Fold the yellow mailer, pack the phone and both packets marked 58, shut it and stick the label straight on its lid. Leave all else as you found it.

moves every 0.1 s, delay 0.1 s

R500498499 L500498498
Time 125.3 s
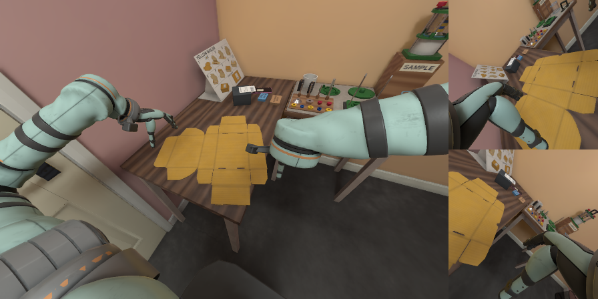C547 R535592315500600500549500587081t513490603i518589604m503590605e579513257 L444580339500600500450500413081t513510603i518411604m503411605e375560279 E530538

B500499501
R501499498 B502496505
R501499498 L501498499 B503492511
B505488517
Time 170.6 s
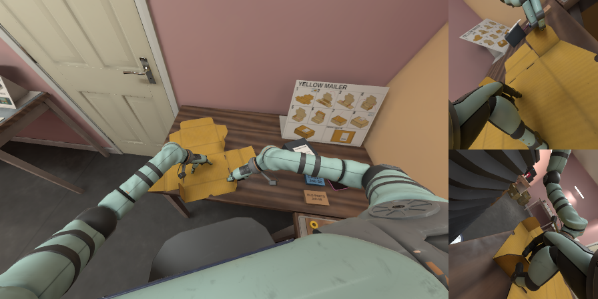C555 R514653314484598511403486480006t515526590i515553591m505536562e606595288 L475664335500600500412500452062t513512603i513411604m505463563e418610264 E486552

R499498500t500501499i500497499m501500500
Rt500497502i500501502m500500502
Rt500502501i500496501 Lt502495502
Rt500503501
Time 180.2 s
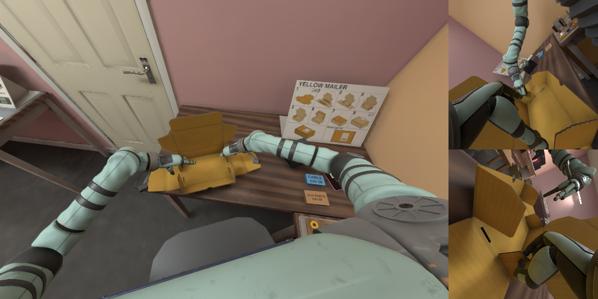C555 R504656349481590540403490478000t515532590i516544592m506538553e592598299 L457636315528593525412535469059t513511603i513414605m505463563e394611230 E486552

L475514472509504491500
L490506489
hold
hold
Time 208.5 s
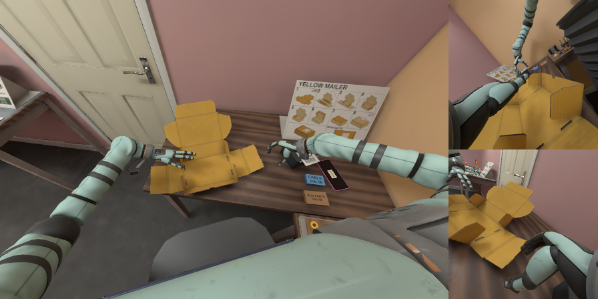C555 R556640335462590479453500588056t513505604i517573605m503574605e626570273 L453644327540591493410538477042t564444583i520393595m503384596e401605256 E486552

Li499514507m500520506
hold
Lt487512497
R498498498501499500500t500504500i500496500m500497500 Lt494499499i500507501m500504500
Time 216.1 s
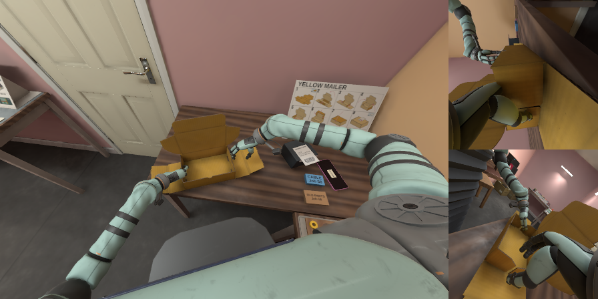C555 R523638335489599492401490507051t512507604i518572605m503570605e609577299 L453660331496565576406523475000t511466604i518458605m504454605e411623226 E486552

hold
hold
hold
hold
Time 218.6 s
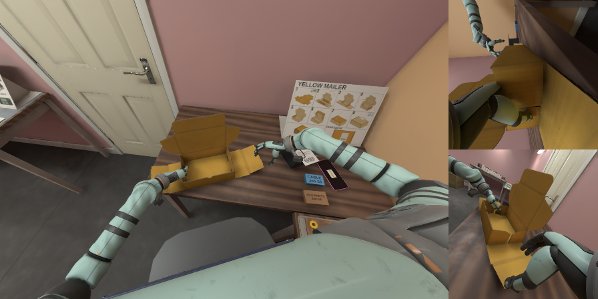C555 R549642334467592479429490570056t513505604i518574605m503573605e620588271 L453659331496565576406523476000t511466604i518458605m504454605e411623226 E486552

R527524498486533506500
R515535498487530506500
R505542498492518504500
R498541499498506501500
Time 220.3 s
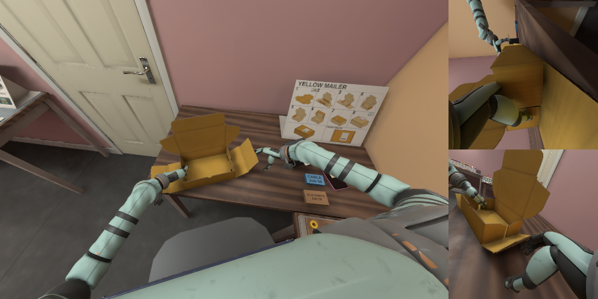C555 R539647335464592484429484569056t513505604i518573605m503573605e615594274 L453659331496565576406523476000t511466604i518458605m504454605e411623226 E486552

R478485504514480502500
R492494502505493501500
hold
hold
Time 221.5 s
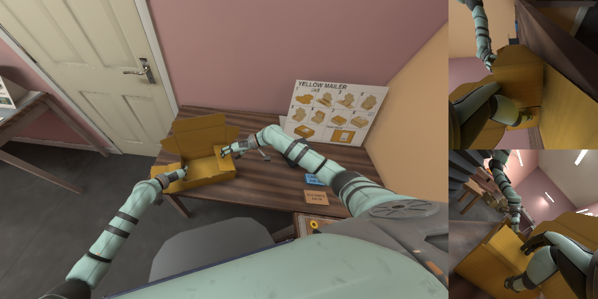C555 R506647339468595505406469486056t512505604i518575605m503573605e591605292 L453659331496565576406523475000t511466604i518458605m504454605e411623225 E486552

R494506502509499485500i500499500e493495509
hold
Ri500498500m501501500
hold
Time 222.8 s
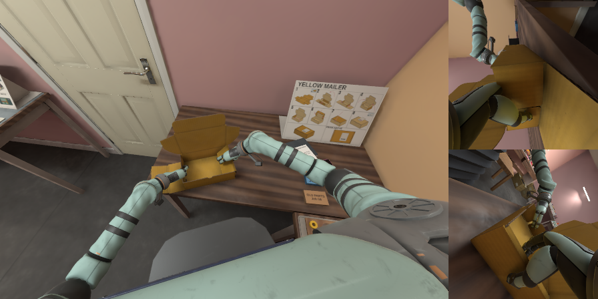C555 R505656341486594532403494476042t513513605i518567605m504568605e589608290 L453660331496565576406523475000t511466604i518458605m504454605e411623226 E486552

R500507504512501500500t500507499i500495499
R500505504512501500500t501507499i500494499m500497500
R501503504512500500500t501508499i500494499m500497500
R501502504512500500500t501508499i500494500m500496500
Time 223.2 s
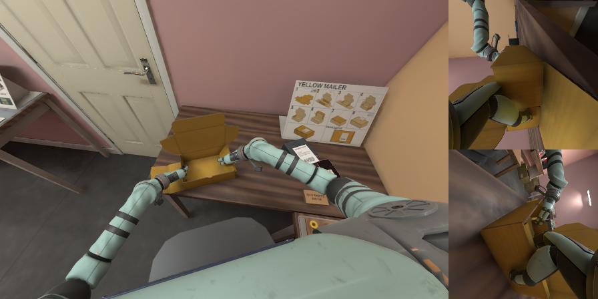C555 R506658342487587548403499476032t513519604i518563605m504564604e590611284 L453660331496565576406523475000t511466604i518458605m504454605e411623226 E486552

R501501504512500500500t501508499i499493499m500496500
R500504504508500500500t500508499i499492499m500496500
R500508503t500509498i499491498m500496499
R499511502501501500500t501509498i500491499m500496500
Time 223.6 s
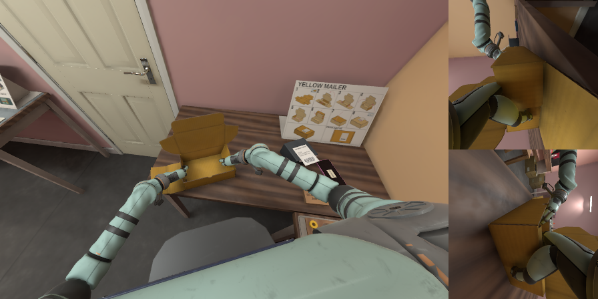C555 R507660344487579559403502476022t512524603i517558604m504559604e590613281 L453660331496565576406523475000t512466604i518458606m504455605e411623226 E486552

R498512501t502511497i500493499m500496499
R498511500t503512497i500495499m500496500
R498511501t503514496i500495499m500496499
R497511501t504515495i500495498m500496499
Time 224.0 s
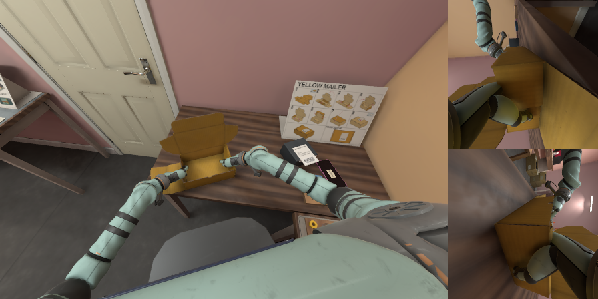C555 R507662344488579560403502477015t510526603i517551603m504554604e589614281 L453660332496564576406523475000t512466604i518458606m504455605e411623227 E486552

R498510501500499501500t504516495i500495498
R499505502500499504500t505517495i500495499
R501499502500499509500t505518495i500495499m500499500e508499497
R502497502499499512500t505520494i500492498m500497500
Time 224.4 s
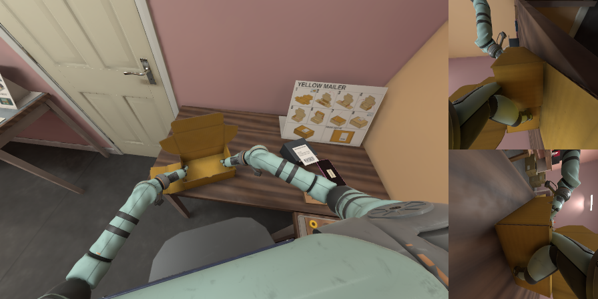C555 R507661344486580558403499477011t510527603i517549603m504551603e591613281 L453660332496565576406523475000t512466604i518458606m504455605e411623226 E486552

R503497502498499513500t504521492i500490496m500496499
R502498502499499510500t504523491i499489496m500495499
R501499502500498506500t504524490i499489495m500494498
R501501501t504525489i499489495
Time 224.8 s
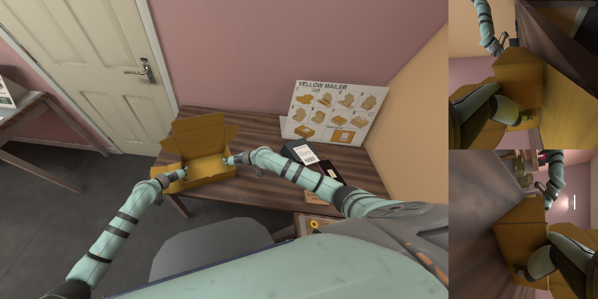C555 R508660344477579557403487479007t511528603i517547603m504549603e594612280 L453659331496565576406523475000t512466604i518458605m504455605e412623226 E486552

R500504501t503524490i500491496
R499506500t501511497i500497499m500499500
R499507500t500499500i500501500m500501500
R499508500t500498500i500502500m500502500
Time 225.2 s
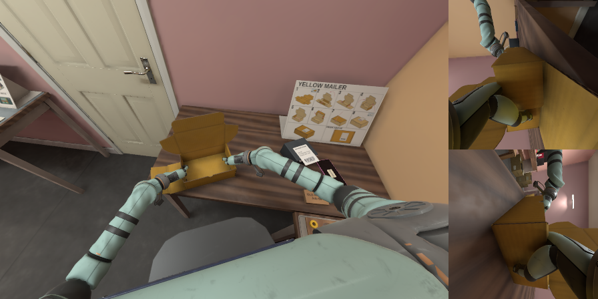C555 R508660345477579557403486479006t511528604i517545603m503548603e594612281 L453659332496564576406523475000t512466604i518458605m504455605e412623227 E486552

R499509500i500503500m500503500
R499509500t501499499i500503500m500504500
Rt501499500i500503501
hold
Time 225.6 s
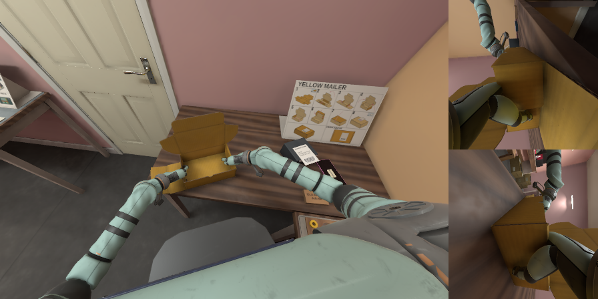C555 R508661345475580555404485478013t510525604i517548603m503551603e593611282 L453659332496564576406523475000t512466604i518458606m504455605e412623227 E486552

hold
R500509501t502497500i500503501m500503501 L502506501501501501500
R499510501t503496500i500506501m500505501 L502505501499501500500
Rt503495500i500507501m500505501 L502505502500501500500
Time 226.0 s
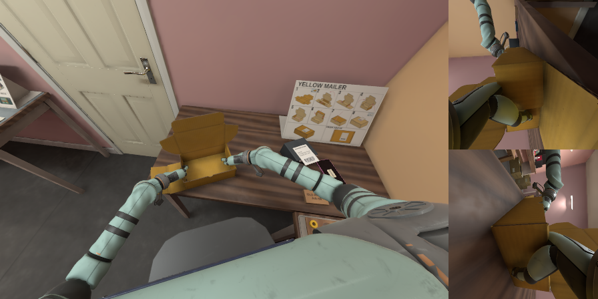C555 R507661344475580555404485478017t511522604i517551604m503554603e593611282 L453659331496566575406523475000t511466604i518458606m504455605e412623227 E486552

R499511501t501497500i500506501m500504501 L502504501501500501500
Rt500499500
Ri500502501
R500511501m500501501
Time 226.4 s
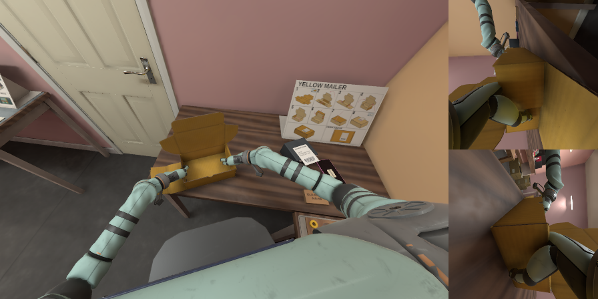C555 R507661344474580554404485477027t513519604i517558605m503558605e593611282 L454659331496566575406523475000t511466604i518458606m504455605e412623227 E486552

hold
hold
R499505503505497499500t500504501i501494500m500495500 L501504502498501500500
R499500505506495496500 L500503502497501500500
R498498509505496497500i500494500m500495500 L500503502498500500500
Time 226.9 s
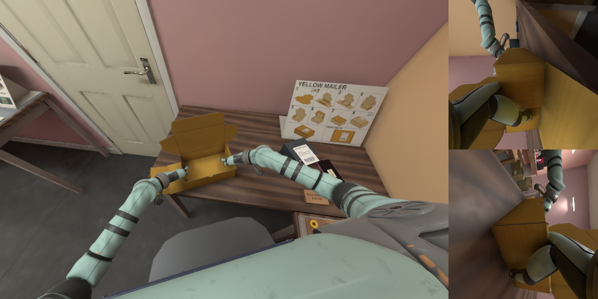C555 R507660344476580555404489473022t513521605i518555606m503556605e593610283 L454659331497568573406523475000t511466604i518458606m504455605e412623227 E486552

R498498511503498499500t500505500i500493500m500495500
R499498507t500506500i500494500m500495500
R499498502502500500500m500495500
Rt499502499i500498499m500499499
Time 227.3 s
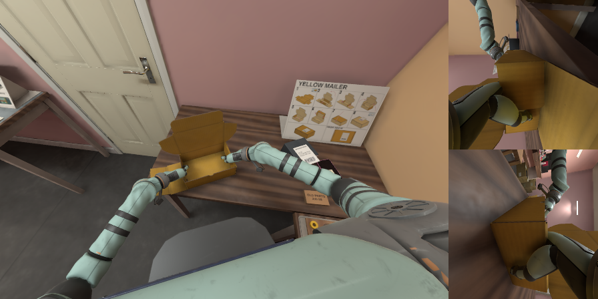C555 R507660347476579557405491472012t513525605i518548606m503550605e592609284 L454659331496568573406523474000t511466604i518458606m504455605e412623226 E486552

Rt500508497i499495498m500499499
R499500500500500500500t501515495i499491496m500497498
Rt501518494i499491496m500496498
R499499499t502524490i499487494m500494497
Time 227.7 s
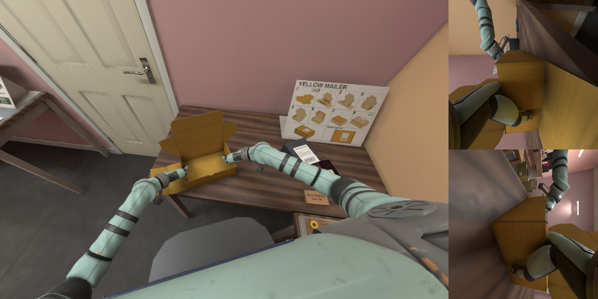C555 R507660347476579557404491472006t514527604i517544604m503548604e592610284 L454659331496568573406523474000t511466604i518458606m504455605e412623226 E486552

Rt502527488i499486493m500495497
Rt503527488i500485493m500495498
hold
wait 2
R499502499500497500500t503524490i501487494m501497499
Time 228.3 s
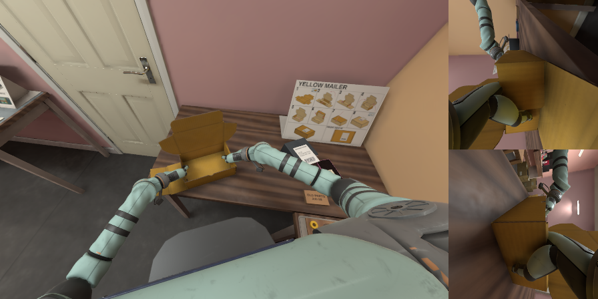C555 R507660347476579557404492472005t513528604i516544604m503546603e592610284 L454659331496568573406523474000t511466604i518458606m504455605e412623226 E486552

R500505500500495500500t502521492i501490495m501498499
R500507500t502518494i502491497m501499500
R500508500501498498500t502516494i503493497m500500501
R500510500502498498500t502515495i500494497
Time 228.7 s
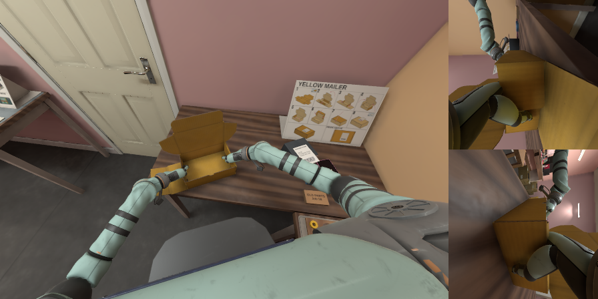C555 R507660348476579556405494469005t512527604i518543604m504546603e592609287 L454659331496568573406523474000t511466604i518458606m504455605e412623227 E486552

R500512500502499498500t502514496i499494498
R500512500501499499500t502513496i499495498
R500511500t502512496i500495498m500500499
hold
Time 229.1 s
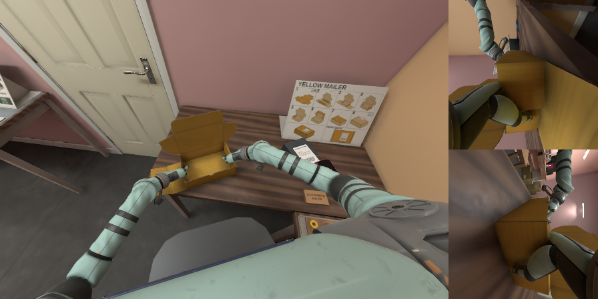C555 R507661348478580556405496469005t511527604i517544604m504546604e592608288 L454659331497568573406523475000t511466604i518458606m504455605e412623227 E486552

Rt503511497
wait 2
R499506500502499503500t501506498i500498499
R498501500501499505500t500501500i500501500
R497498500t500499500m500501500
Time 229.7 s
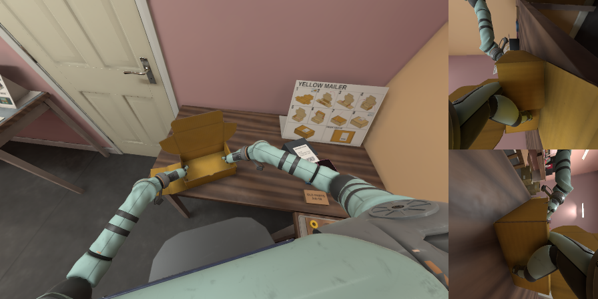C555 R507660347476580555405494468007t511526604i517544604m504546603e592608287 L454659331497568573406523475000t511466604i518458606m504455605e412623226 E486552

R497496500t500499500i500502500m500502500
R498496499t500499499i500502500m500503500
R498497499501499501500t499499499i500503500m500504500 Lt504473486m500509496
Rt499499499i500504500m500504500
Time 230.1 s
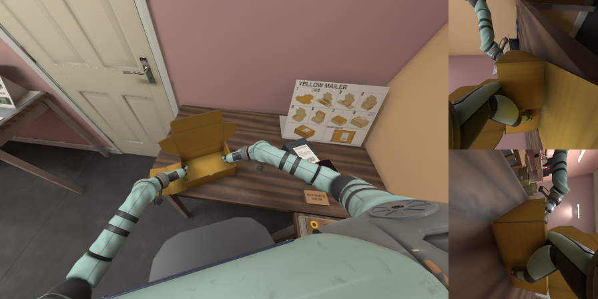C555 R506659346474579555406492468013t512522604i517546604m504548603e592608286 L454659330496568573406523474000t511466604i518458606m504455605e412623226 E486552

hold
hold
hold
hold
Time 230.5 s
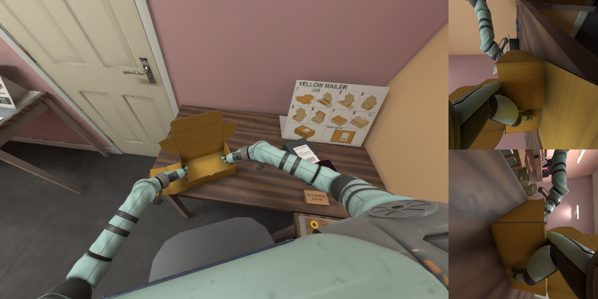C555 R506659347473579556406491467018t511521604i517550604m504552603e592608286 L454659331496568573406523474000t511466604i518458606m505455605e412623226 E486552

hold
R500499499
R501499499
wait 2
Ri500502500m500501500
hold
R499499500499500503500t501495501i500510501m500508502 L500502500497500499500
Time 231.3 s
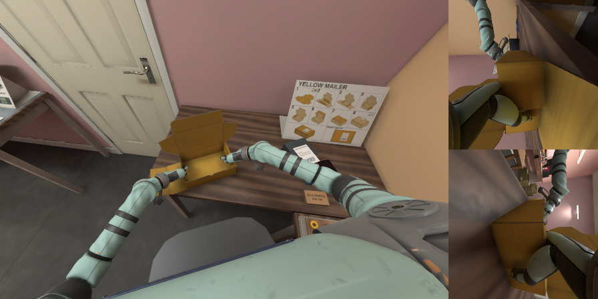C555 R506659346473579556406491467018t511521604i517551604m504552603e593608286 L454659331497568573406523474000t511466604i518458606m505455605e412623226 E486552

R500500500497500509500t501493501i500512501m500510502 L500502500493500497500
R500501500497500511500m500510502 L500502500492501497500
R500502500498500509500t501497500
R499504499498500506500
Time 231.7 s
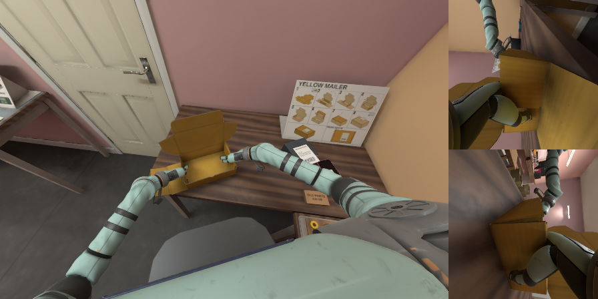C555 R506660346464577553408479468034t512515605i517562605m503562605e592610283 L454659330499574568407524473000t511466604i518458606m505455605e411622227 E486552

R499508499i501501500m500501500
R499511499 L501502500
R498513499t501500500
R498514499
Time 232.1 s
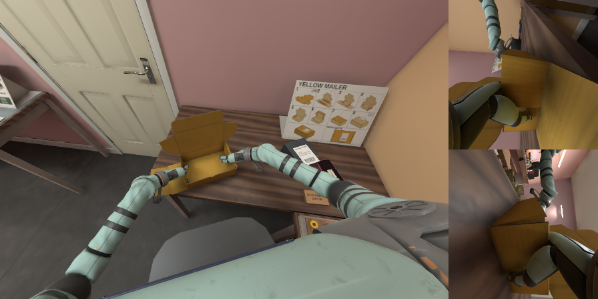C555 R506660347462578550408475469036t512515604i518563605m503564606e591611285 L454659331499573568407524473000t510466604i518458606m505455605e411622229 E486552

hold
hold
hold
Rt502498500i500503500m500503500 L501503501503500502500
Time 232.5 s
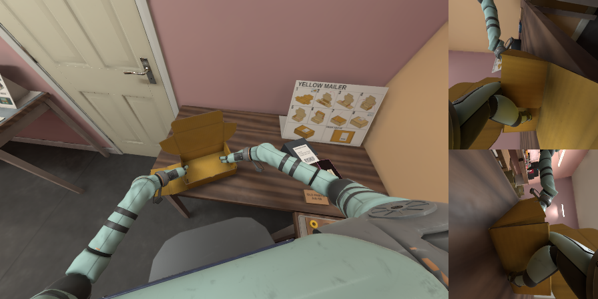C555 R505661347463579549408476469037t512514604i518563605m503564606e591610286 L454659331499573568407524473000t511466604i518458606m505455605e411622229 E486552

R498513500t502496500i500504500m500504500 L501503501506500503500t506473486
L501503501504500502500
R497512500t500498500
hold
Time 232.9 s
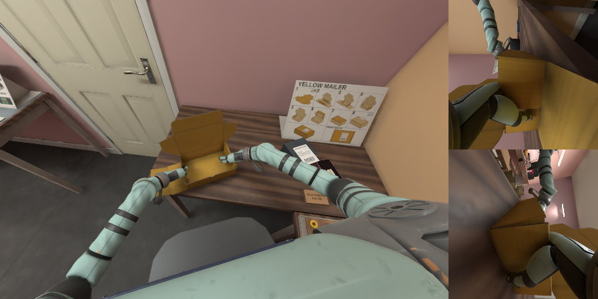C555 R505661347463579548408476469043t514511604i518567605m503567606e591610286 L454659331497569572406523474000t512466604i518458606m505455605e412623227 E486552

Rt499500500
hold
hold
Rt500505500i500495500m500494500 L500504501503500501500
R498512501 L500504501505500502500
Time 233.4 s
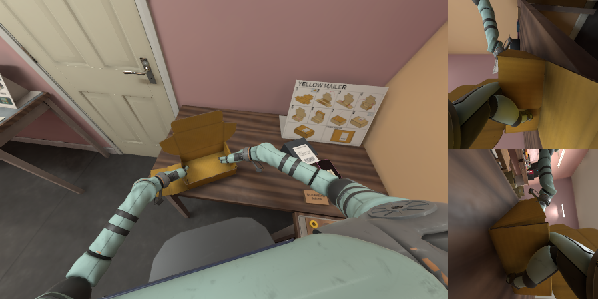C555 R505661346463579548408476469044t513511604i518567605m503567606e591611286 L454659331497569572406523474000t512466604i518457606m505455605e412623227 E486552

R499510501506499501500t500505500 L501505501505501502500e504501496
R500506502506499500500t500499500i500495500m500494500 L501506501505501502500e504501496
R501503502505499500500t500499500i500495500m500494500 L501506501504500502500e502501497
R501502502505500500500i500495500m500494500 Le501501498
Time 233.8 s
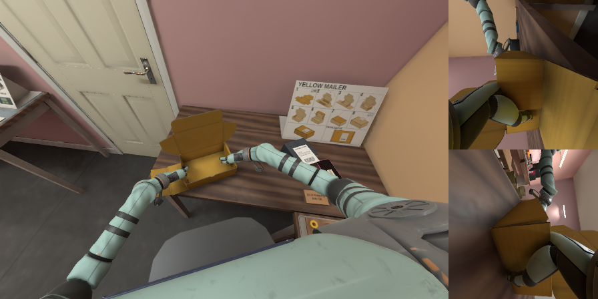C555 R505661346464579549408478468034t513514605i518561605m503560606e591610286 L454659331497566575406523476000t512466604i518458606m505455605e413623226 E486552

R501500501504500500500i500495500m500494500
R501499501504500499500i500495500m500494500
R502499501503500497500i500495500m500494500
R502499501503501496500i500495500m500494500
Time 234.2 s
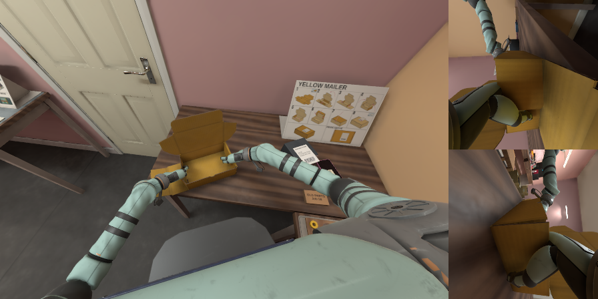C555 R506661346466578552407482467029t513513605i518555605m503553606e592609286 L454659330496566575406523475000t512466604i518457606m505455605e412623225 E486552

R503500502503502496500i500495500m500495500
R503499502503502496500i500495500m500494500
R502501501502502497500i500495500m500494499
R501502501500502499500i500495500m500494499 L502505501502500501500
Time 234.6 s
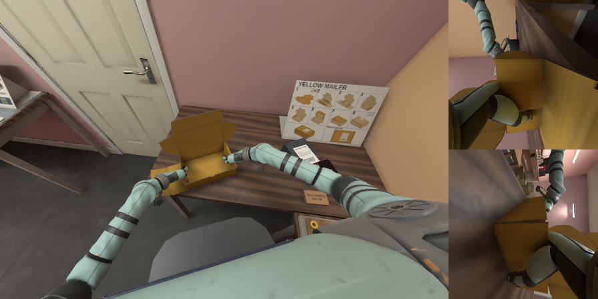C555 R507660347473578556405489470023t513513605i518549605m503546606e593608286 L454659330496566575406523475000t512466604i518457606m505455605e413623225 E486552

Ri500495500m500499499 L502503502498500500500
Ri500494500 L501501502494500498500t503479490i498515493m499508496
Rt500510499i499496498m500497498 L500501502495500498500t501493498i499505498m500503499
R501501500t501520496i499492495m500493497 Lt500501500i501500500m500499500
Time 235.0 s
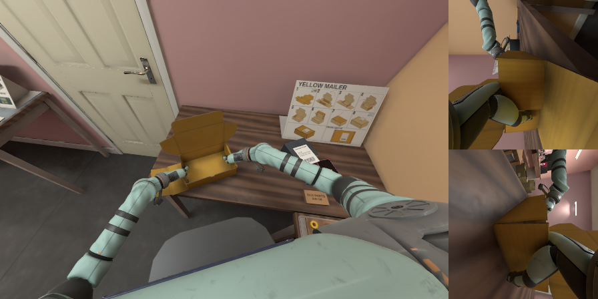C555 R508661347474579556405489471019t513513605i518544606m503545605e593608286 L454659330498571570406523474000t511466604i517457606m504455605e412623227 E486552

Rt502529492i498487492m501490495 Lt501501500i501499500
R500501499t502525491i499486492m501491495 Lt501502500i501498500m501498500
Rt502522492i498485493m501488495 Lt501502500i500498500m501498500
Rt502522492i496485493 Lt502505500i500490501m501494500
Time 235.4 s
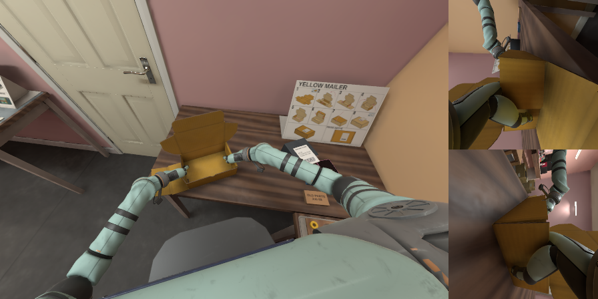C555 R508661347474579556405489471004t513525603i519541603m504543604e594608285 L454660330498572570406523474002t511468604i519455606m505452606e412623227 E486552

Ri498484493m500488495 Lt502507500i500491500m499494500
Rt503523491 Lt501505500i499494499m499496499
Lm498499500
L501498499t500501500i499499500m499499500
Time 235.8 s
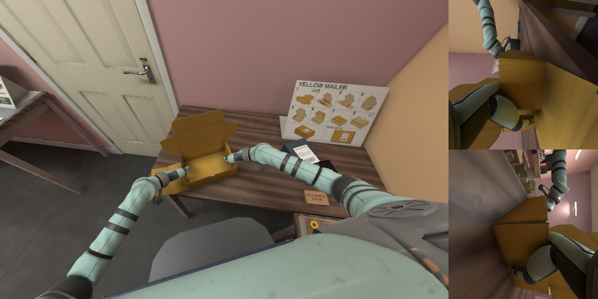C555 R508661347474579556405489471004t513524603i518540604m505542606e594608285 L454660330498572570406523474014t512474604i518447606m504447605e412623227 E486552

L501492499t500506500i500493500m499494500
L502484497499499501500t500512500i500488500m500488500
L505473493493496503500t500517500i500484500m500487500
L507464490485493505500t500516500i500484500m500485500
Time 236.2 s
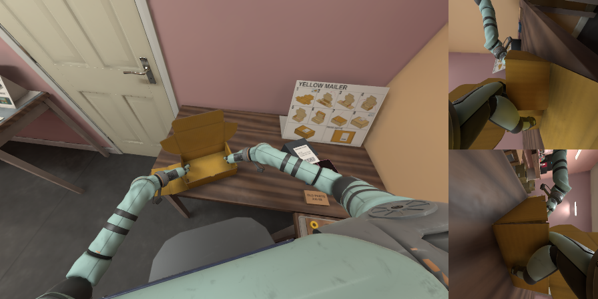C555 R508661347474579556405489471004t513524603i518540604m505542606e594608285 L455655329497573568406521472029t512481605i518440605m503440605e414624225 E486552

L506463489480489508500m500489500e520505515
L505467489479487509500e521504523
L502480493486491506500e512501518
L500492498
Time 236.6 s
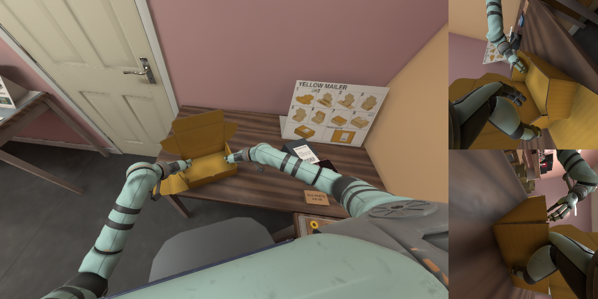C555 R508661347474579556405489471004t513524603i518540604m505542606e593608285 L456641324479587544411502455055t512494605i518427605m503427605e420625232 E486552

Rt504524491 L500498499
hold
hold
hold
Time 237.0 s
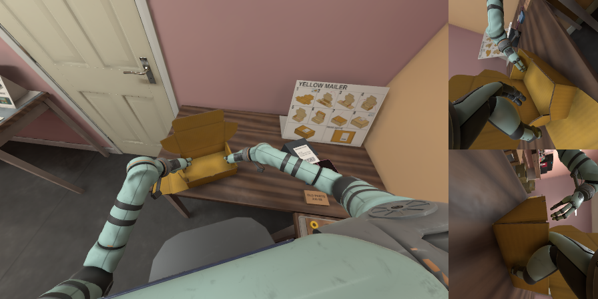C555 R508661347474579556405489471004t513524604i518540604m505541605e594608285 L456641324478588542411500454055t512494605i518426605m503427605e421625233 E486552

L501499500
Rm500488493
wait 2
R500503500t505524491m501489494 L499512498495499497500
R500504500 L500525497490499494500
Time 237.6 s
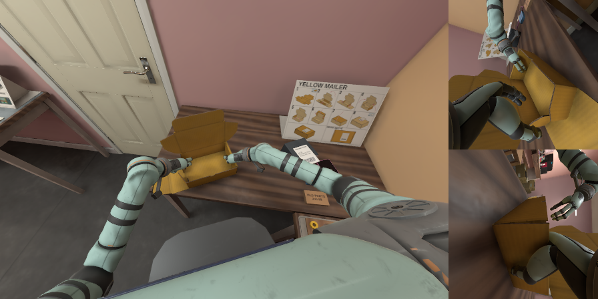C555 R508661347474579556405489471004t513524604i518540604m503541605e593608285 L456643324479590539412500453055t512494605i518426605m503427605e421625233 E486552

L505528500488499494500
L511524504489499494500
Ri498486492m499489493 L518515507490499494500
R500505499 L522505508491500495500
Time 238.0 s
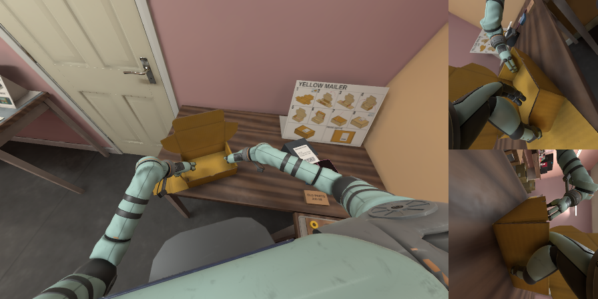C555 R508661347474579556405489471004t513524604i518540604m505541605e594608286 L461654325488597523412500452055t512495605i518426605m503427605e423624238 E486552

L514500505494500497500e503496515
L503497501497499499500e496497506
Rt502524490m500490494 L491486498497496497500e486496502
L483475495495493494500
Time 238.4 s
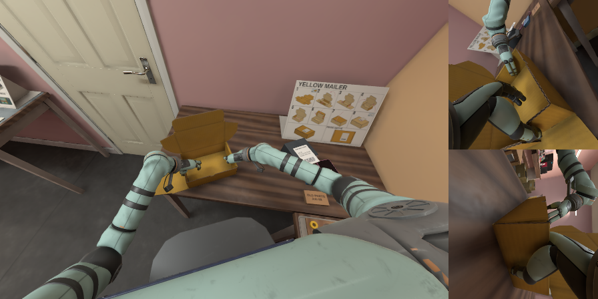C555 R508661347474579556405489471004t513524604i518540604m504541605e593608286 L463652325491598516414500449056t512495605i518426605m503427605e422623242 E486552

L481469493494491493500
L484470493494492494500
L491481496496495496500
R500504500 L497493499
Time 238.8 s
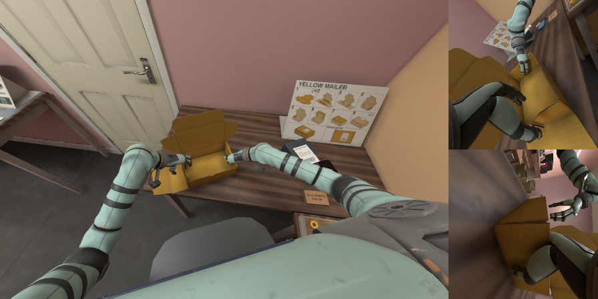C555 R508661347474579555405489471004t512524603i518539604m502541605e594608286 L457641322499600508420503440056t512495605i518426605m503427605e416621242 E486552

L500498500
hold
hold
Le489495502
Le477489504
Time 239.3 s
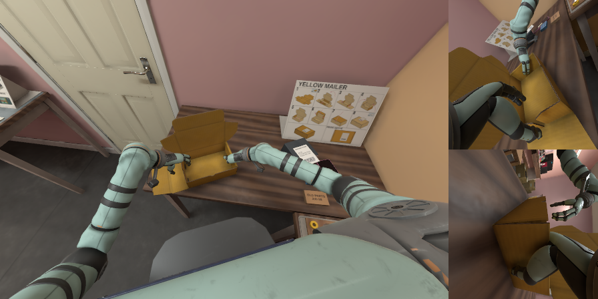C555 R508661347474579555405489471004t512524603i518539604m502541605e593608286 L457641322499600507420503440056t512495605i518426605m503427605e414620243 E486552

Le474485505
Le482489504
hold
hold
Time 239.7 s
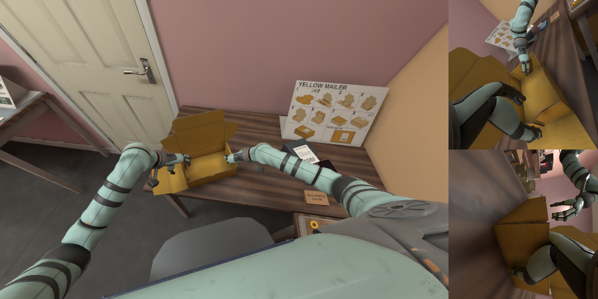C555 R508661347474579555405489471004t512524603i518539604m502541605e594608286 L457641322499600507420503440056t512495605i518426605m503427605e406616244 E486552

hold
L482500490496488492500
L463501480492477484500
L457502475491473481500
